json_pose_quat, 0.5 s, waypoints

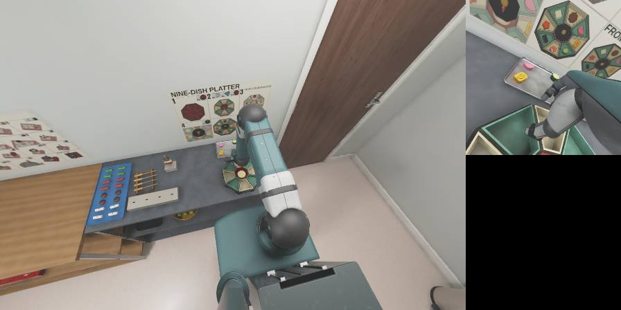R 578 47 73, 8 19 -98, 98 -21 4, 37, tips 15 10 125, 15 80 126, 6 44 74. Base. Camera 10 159 985, 55 -11 -83, -20 -98 0
{"arm": {"position": [0.578, 0.047, 0.073], "rotation": [0.048, -0.771, -0.628, -0.093], "gripper": 0.037, "thumb": [0.015, 0.010, 0.125], "index": [0.015, 0.080, 0.126], "middle": [0.006, 0.044, 0.074]}, "base": [0.000, 0.000, 0.000]}

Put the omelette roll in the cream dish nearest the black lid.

{"arm": {"position": [0.688, 0.102, 0.061], "rotation": [0.133, -0.824, -0.506, -0.217], "gripper": 0.030, "thumb": [0.015, 0.015, 0.124], "index": [0.015, 0.077, 0.125]}}
